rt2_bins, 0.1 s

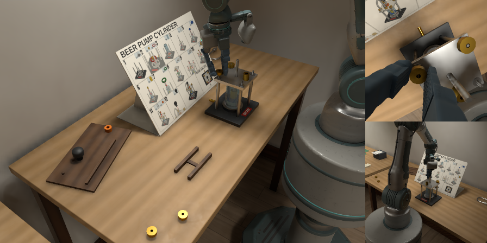R 418 124 170, -9 -11 -99, -61 -78 14, 23. Base. Camera -100 908 695, 52 -58 -62, -75 -66 0

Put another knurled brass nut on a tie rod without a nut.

0 128 128 126 128 128 128 204 128 128 128
